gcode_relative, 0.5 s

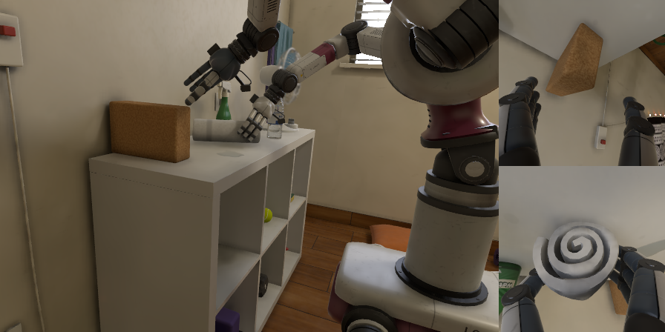R 677 -249 819, 49 31 -82, -51 86 2, 88, tips 0 -54 145, 23 50 147, 0 51 147, -23 49 147. L 688 84 961, 69 25 -68, -48 86 -18, 126, tips 0 76 145, 23 -74 147, 0 -74 147, -23 -74 147. Camera 209 826 997, 37 -90 -25, -92 -39 6

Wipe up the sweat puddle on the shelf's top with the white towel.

T1 G91 G1 X0.0 Y0.0 Z0.0 A0.0 B0.0 C0.0 S43.9
T1 M100 (thumb) 0.0 40.5 -3.6
T1 M100 (index) 0.0 -13.8 -0.9
T1 M100 (middle) 0.0 -12.4 -1.0
T1 M100 (ring) 0.0 -14.4 -0.9
